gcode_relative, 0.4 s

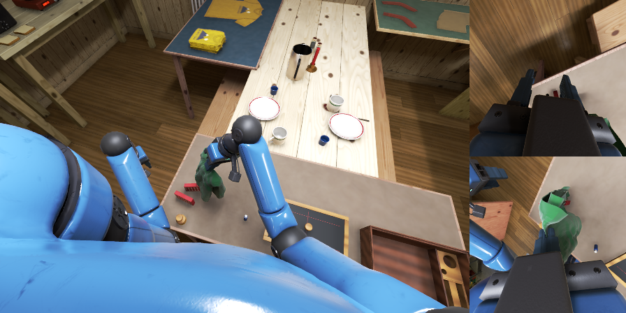R 370 191 287, -12 49 -86, 63 -63 -45, 4. L 332 478 172, 12 15 -98, 82 -58 1, 50. Base. Camera 95 20 867, 49 15 -86, 29 -96 0

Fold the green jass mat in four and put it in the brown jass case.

T1 G91 G1 X0.0 Y0.0 Z0.0 A0.0 B0.0 C0.0 S4.8
